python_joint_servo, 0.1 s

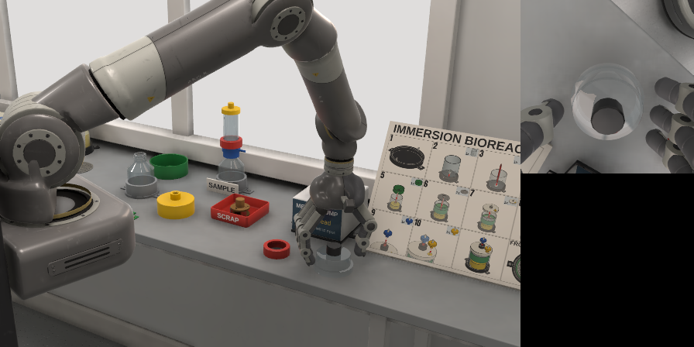R joints 28 57 33 91 -55 51 -134, 654 -44 49, 0 0 -100, -81 59 0, 88, tips 0 -57 176, 30 55 178, 0 55 178, -30 55 178. Torso joints 821. Camera -327 -911 725, 62 70 -36, 75 -66 1
arm.servo_j([0.486, 1.001, 0.580, 1.596, -0.956, 0.897, -2.334])
arm.gripper.move(0.088)
arm.move_thumb(0.000, -0.057, 0.176)
arm.move_index(0.030, 0.055, 0.178)
arm.move_middle(0.000, 0.055, 0.178)
arm.move_ring(-0.030, 0.055, 0.178)
torso.move(0.821)

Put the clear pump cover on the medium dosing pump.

arm.servo_j([0.481, 1.014, 0.572, 1.594, -0.961, 0.880, -2.322])
arm.move_middle(0.000, 0.054, 0.178)
